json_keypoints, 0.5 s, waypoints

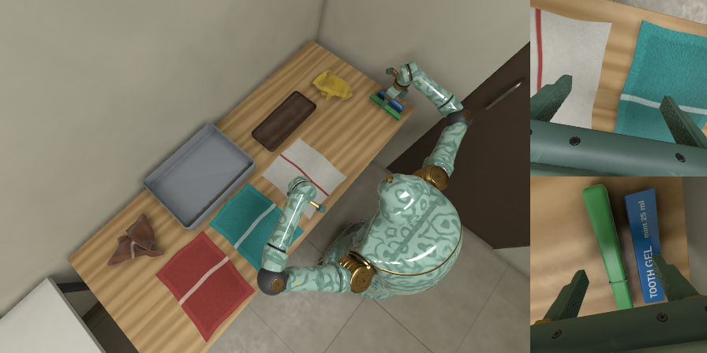R 505 -552 49, 0 0 -100, -7 -100 0, 79. L 472 189 162, 0 0 -100, 0 100 0, 110. Base. Camera 379 428 1180, 25 -22 -94, -72 -70 -2
{"right": {"points": [504.8, -551.1, 168.8, 508.3, -502.0, 48.6, 501.1, -601.1, 48.9]}, "left": {"points": [472.2, 189.2, 281.9, 472.0, 254.2, 161.9, 472.1, 124.2, 161.9]}, "base": [0.0, 0.0, 0.000]}

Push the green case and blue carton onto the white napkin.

{"right": {"points": [503.6, -567.6, 170.3, 507.6, -510.2, 50.1, 499.1, -626.1, 50.6]}, "left": {"points": [472.1, 189.4, 281.9, 472.0, 254.3, 161.9, 472.1, 124.3, 162.0]}}
